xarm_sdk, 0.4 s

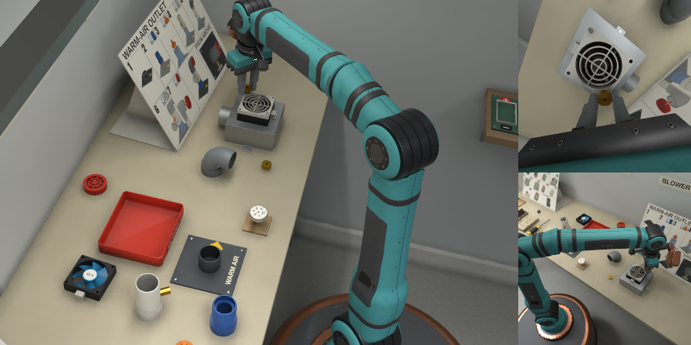R 506 -423 111, -1 0 -100, 65 76 0, 25. Camera 187 1046 1326, 12 -69 -71, -96 -25 8
arm.set_servo_cartesian([505.8, -423.3, 111.3, -180.0, -0.4, 139.1])
arm.set_gripper_position(192)

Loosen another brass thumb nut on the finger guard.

arm.set_servo_cartesian([505.9, -424.5, 110.8, -180.2, 0.0, 195.7])
arm.set_gripper_position(0)
